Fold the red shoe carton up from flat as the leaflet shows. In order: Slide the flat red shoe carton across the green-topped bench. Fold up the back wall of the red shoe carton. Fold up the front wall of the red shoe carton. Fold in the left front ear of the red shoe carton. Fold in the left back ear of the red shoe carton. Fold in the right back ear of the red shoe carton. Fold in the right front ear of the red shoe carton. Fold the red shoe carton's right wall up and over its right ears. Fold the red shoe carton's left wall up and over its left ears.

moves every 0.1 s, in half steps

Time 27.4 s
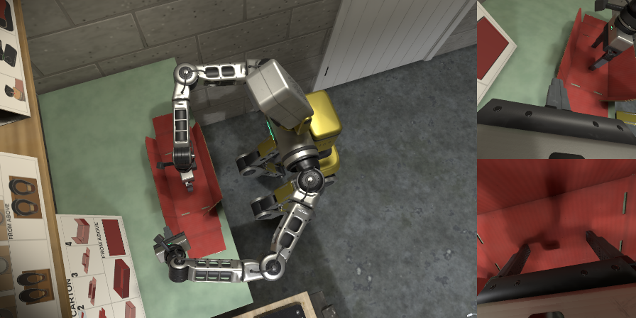C570 R444867365493600498469500595110e450799437 L433843309467564569590500543000e521819275

L484570499
L515556508
L539520514
L551486521
L552474534
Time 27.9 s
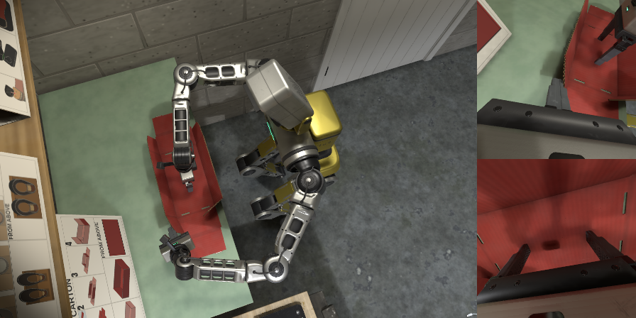C570 R444867365493600498469500595110e450799437 L436854311465564568589500546000e527823273

L541474549
L525482561
L510492567
L494500566
L485506553
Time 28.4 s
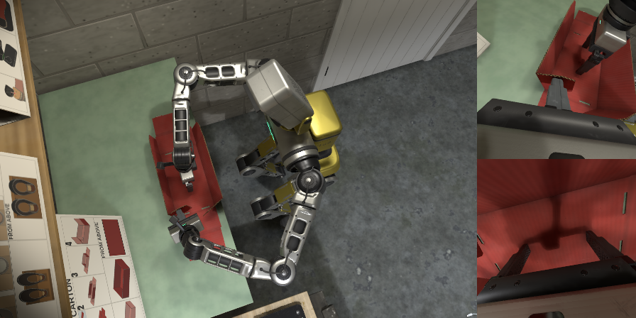C570 R444867365493600498469500595110e450799437 L441850327464564568589500546000e530822271

L497502506
L511498460
L508500437
L498502440500500500521
L500488457506502503500
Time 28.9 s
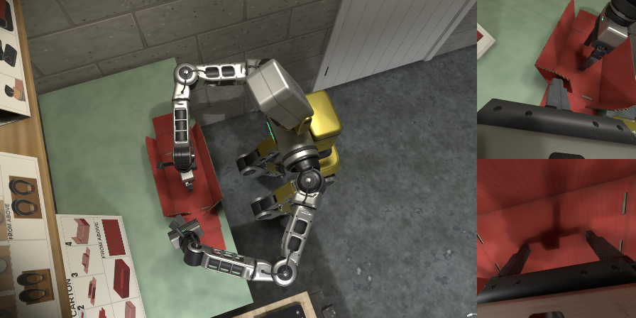C570 R444867365493600498469500595110e450799437 L442850319464564568589500546003e532822270

L509472475514504506540
L518458491522506509534
L522454507527508513540e528504492
L518470527529512512500e517512498
L512490541531516511527e501524506
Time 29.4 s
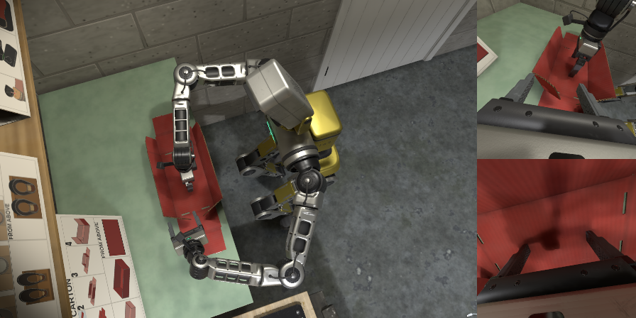C570 R444867365493600498469500595110e450799437 L447840319464545582592500540083e538824269

L509500547530516509500
L507502544525514509500
L503502528517510507500
L501502511
hold
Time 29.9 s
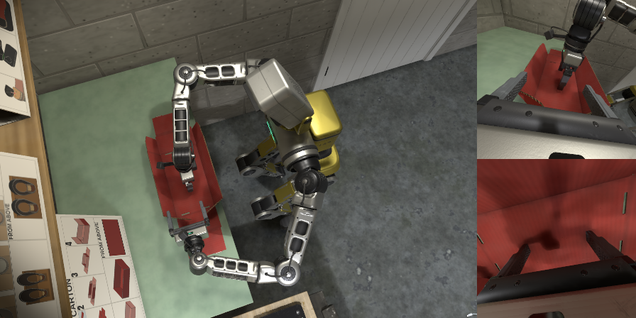C570 R444867365493600498469500595110e450799437 L448840328471526592595500530110e536830271

hold
hold
L504516500503500492500
L511528499505502484500
L508526498
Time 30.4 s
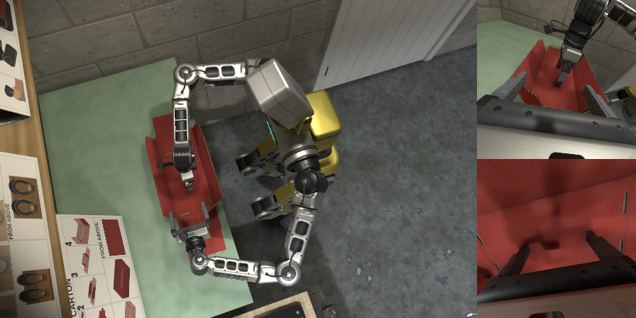C570 R444867365493600498469500595110e450799437 L450844327474526593595493529110e536831271

L504514498
L511508503501500497500
L520508508502500495500
L524510508501500493500
L526510507502500490500
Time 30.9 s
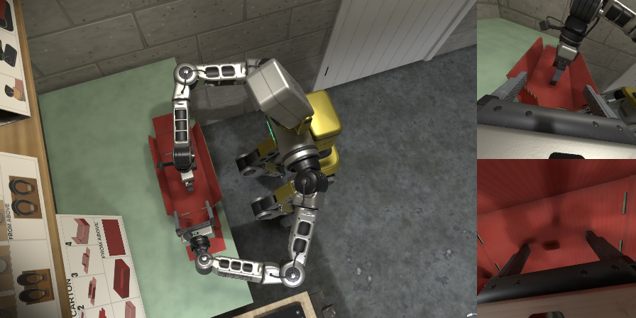C570 R444867365493600498469500595110e450799437 L455844329474525593595491529110e540831270

L526512507502500487500
L522514509502502487500
L514516506498502496500
L506520503497500506500
L501522502498500505500
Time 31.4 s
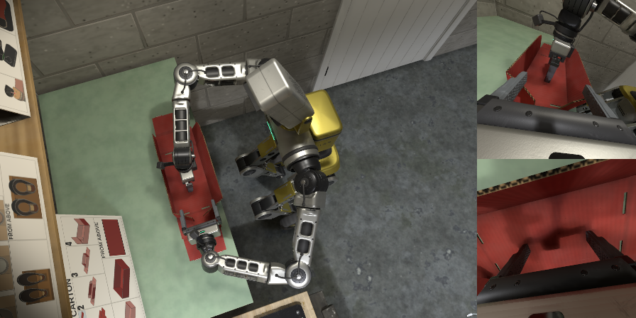C570 R444867365493600498469500595110e450799437 L459845330474525593595492529109e545830269

L497520499498500501500
L490520498495500503500
L482518496495500507500
L478518496494500510500
L478518498493500508485
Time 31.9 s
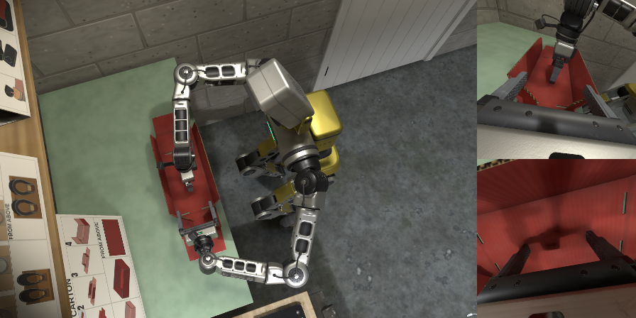C570 R444867365493600498469500595110e450799437 L456845329472524593596498529110e543832270

L486520507494500505500
L490522516495498503477
L495520521
L495520521497500499493
L495522521
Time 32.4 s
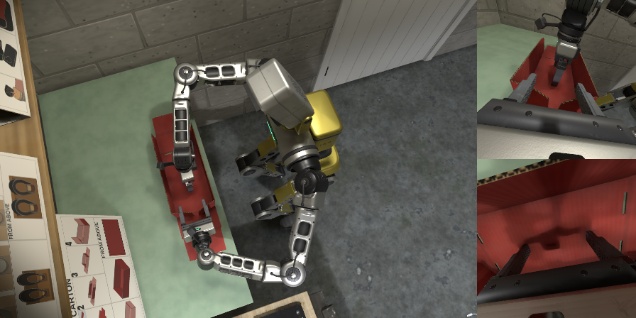C570 R444867365493600498469500595110e450799437 L454846332471525592596501530076e541833271

L494522519499500498496
L495524516
L495524516498500496500
L497524511
hold
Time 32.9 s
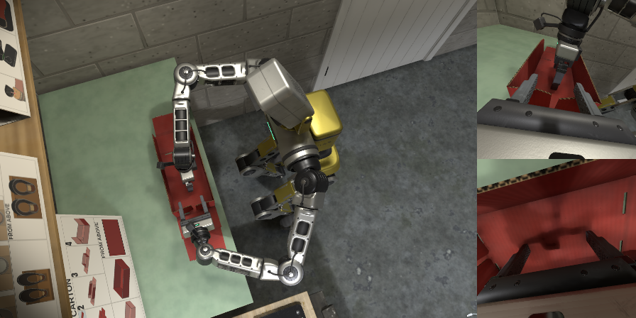C570 R444867365493600497469500595110e450799437 L453847336471524593595501530071e539834272

hold
R496492505500500500491
R488462508499500503469
R484436517496490509500 L500524500
R489432526493478513478
R491432530493472513500
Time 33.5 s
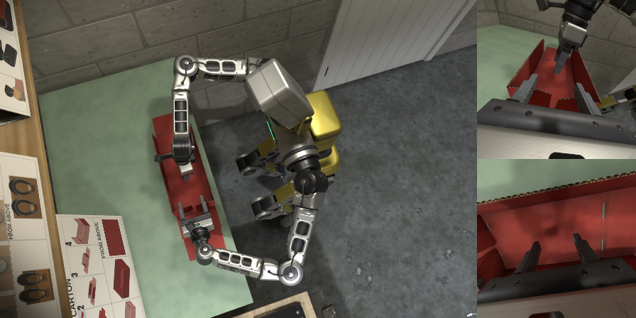C570 R442856369487599494462501592057e451793443 L452847336471524593596501530071e539834272

R491436530493470513486
R486446530491470514500
R481460528489470513491e513484559
R474474527488470511500
R468484526487472509495
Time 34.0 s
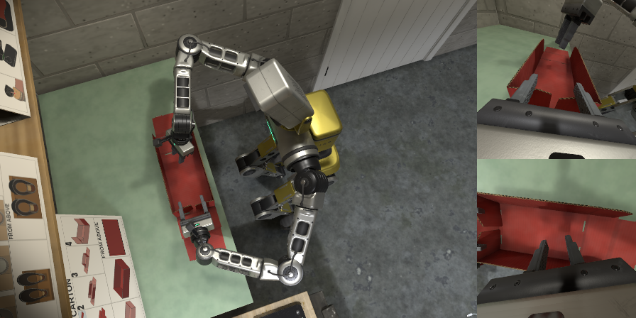C570 R438842377479596479437503577034e454788460 L452847336471524593596501530071e539834272

R463494524487472509500
R460500523486470507495
R460500523486470507500
R460500523484470508496
R460502523484470508500
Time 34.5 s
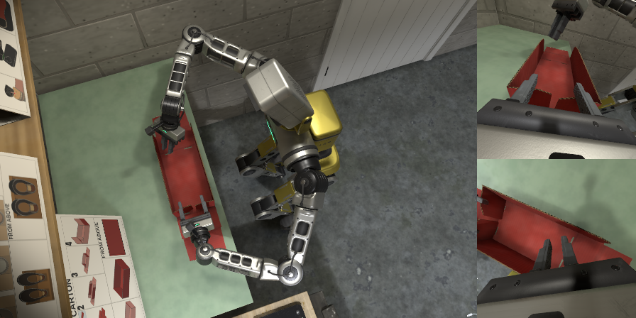C570 R428841384480590460417506556020e457795475 L452847336471524593596501530071e539834272

R461502525485470506495
R463500524485470506500
R463500524484472508495
R461502525484472508500
R461502525484470508500
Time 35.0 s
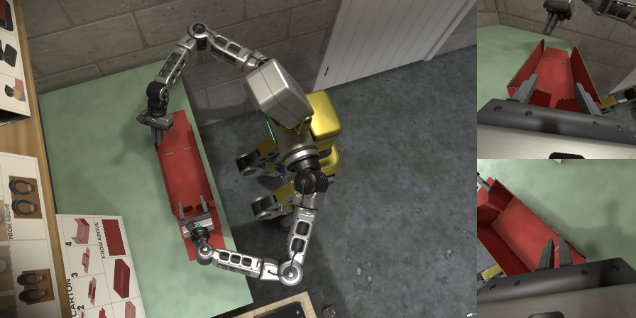C570 R419840390486582444406507533010e460803484 L452847336471524593596501530071e539834272

R462500527484470508500
R464500526484470508490
R465506523486470507500
R470514520486470507500
R480532513485468506500
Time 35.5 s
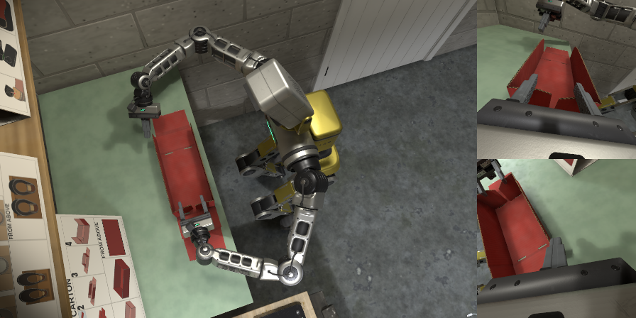C570 R409841398500571430400502502000e461809485 L452847336471524593596501530071e539834272

R492550506486468503500
R510556506489472501500
R528550506494478501500
R548530509496488500500
R562508506e530496545
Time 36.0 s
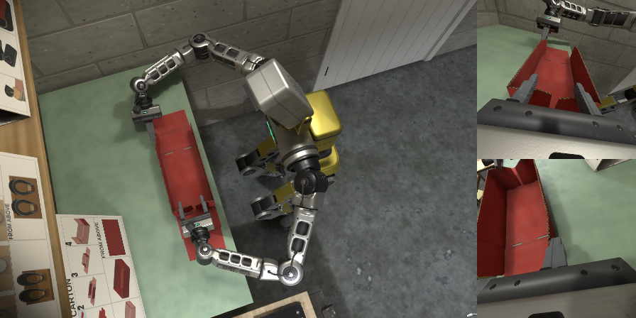C570 R414853400516564425402500479000e462817485 L452847336471524593596501530071e539834272

R567502490
R562500468
R548500448
R533500447502498499533
R525508478499492498500
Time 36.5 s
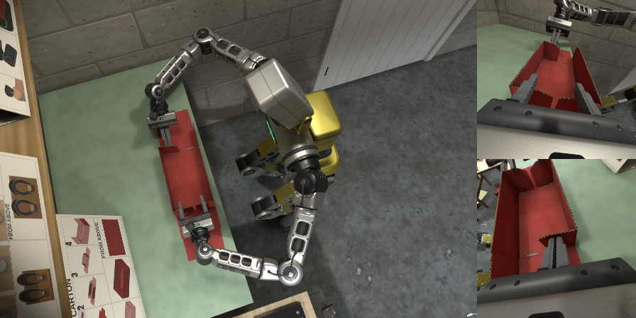C570 R428853391516565425402500479019e464816489 L452847336471524593595501530072e539834272

R516514519495488498540
R513516538495488498534
R510510542496492497540
R510506545499496498533
R505502549500498500513
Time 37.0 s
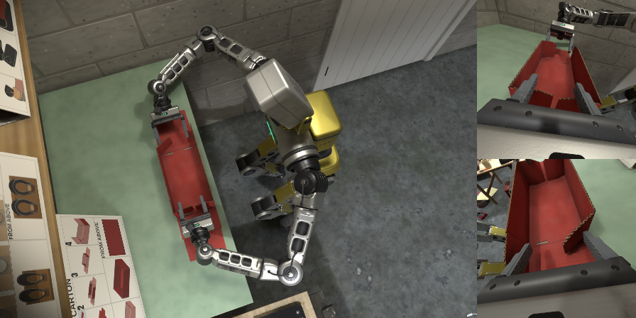C570 R432855399523562425404500471100e469818494 L452847336471524592595501530072e539834272

R495502559
R490502568
R505502563
R526502545
R531500504
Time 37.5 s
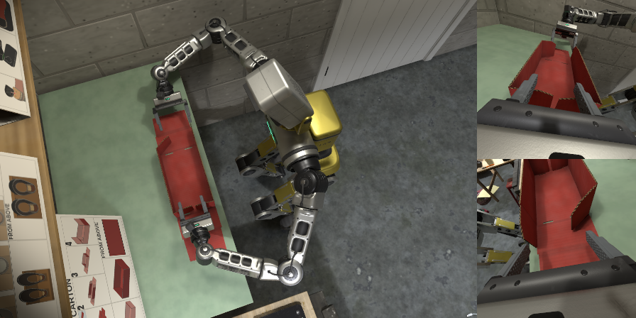C570 R434856416523562425404500471110e477816503 L452847336471524592595501530072e539834272

R522500468500500500495
R494502458
R470502464500500500479e464502469
R471500466
R483500468500500500500
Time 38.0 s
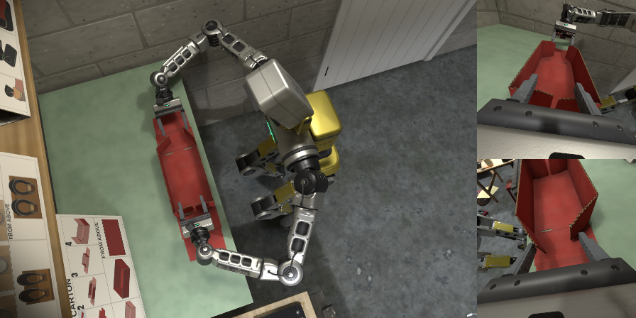C570 R433855407523562425404500470084e472816498 L452847336471524592595501530071e539834272

R493502479
R495502491
hold
hold
hold
hold
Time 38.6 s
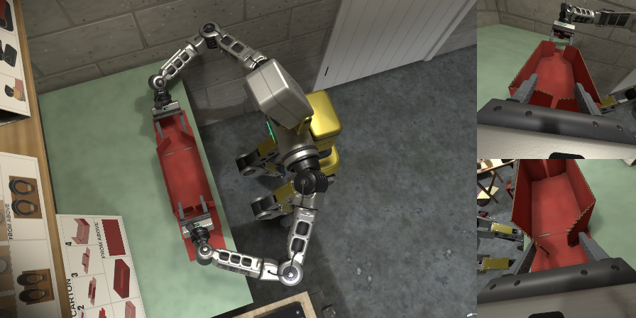C570 R432856405523562425405500470084e471817496 L452847336471525592595501530071e539834272

R498502496
hold
hold
hold
R502502478500500500484
R506502459500500500478
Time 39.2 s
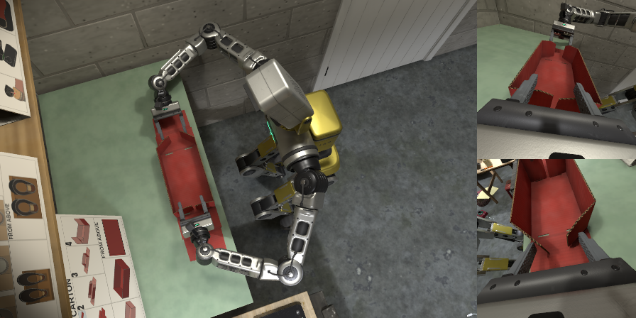C570 R432856403523562425404500470070e470817496 L452847336471525592595501530071e539834272

R509502452
R512500453
R514500452
R514500452500500500515
R511500456
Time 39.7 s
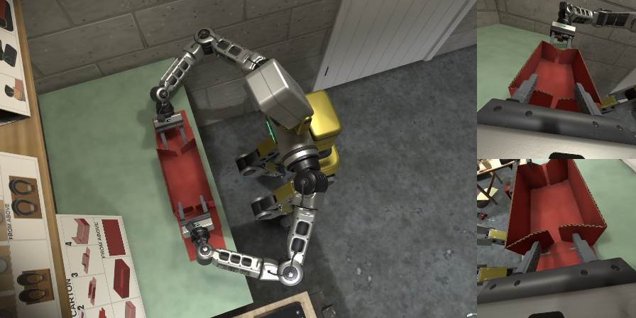C570 R436856391523562425404500470067e465818490 L452847336471525592595501530072e539834272

R510502459500500500540
R509502466500500500531
R506502477
hold
R499502498499500498490
